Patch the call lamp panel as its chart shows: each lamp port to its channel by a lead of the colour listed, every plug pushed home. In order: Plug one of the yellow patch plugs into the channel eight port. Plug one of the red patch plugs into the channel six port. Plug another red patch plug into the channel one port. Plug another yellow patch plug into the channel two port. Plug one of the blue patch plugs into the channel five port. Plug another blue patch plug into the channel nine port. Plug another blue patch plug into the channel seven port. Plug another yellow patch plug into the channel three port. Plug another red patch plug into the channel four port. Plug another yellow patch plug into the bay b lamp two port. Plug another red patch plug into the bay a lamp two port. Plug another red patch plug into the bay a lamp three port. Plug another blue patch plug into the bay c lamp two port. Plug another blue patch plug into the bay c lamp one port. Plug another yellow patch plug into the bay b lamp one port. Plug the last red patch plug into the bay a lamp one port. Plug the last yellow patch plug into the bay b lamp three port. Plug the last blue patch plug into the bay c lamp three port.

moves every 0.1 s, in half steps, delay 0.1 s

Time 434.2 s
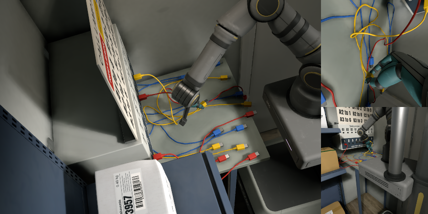C557 R496745402554584505439535571005t512526605i513549606m505538553e544651417

R529460480460430477500
R523462476461430481500e543494537
R512464469461428485500e531506540
R502466464461428487500e519516543
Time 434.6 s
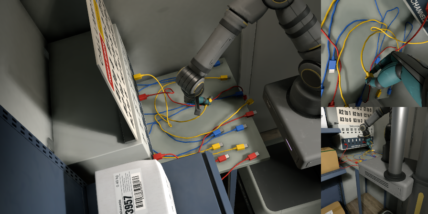C557 R501738400562578510425555536005t512526605i513549606m505538552e552648422

R493466458461426490500e507524542
R487468453462426494500e499530540
R485470451462426498500e492534539
R483470451464426502500e490538537
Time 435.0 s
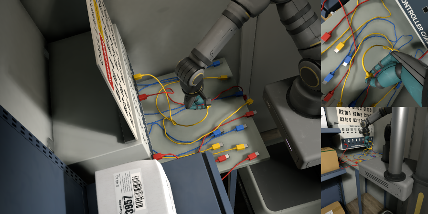C557 R501733394561577519423563492005t512526605i513549606m505538552e554651429

R483470451464426506500e488540537
R483468451465426510500e488542535
R483468451465426512500e488544533
R485470451465426516500e488546531
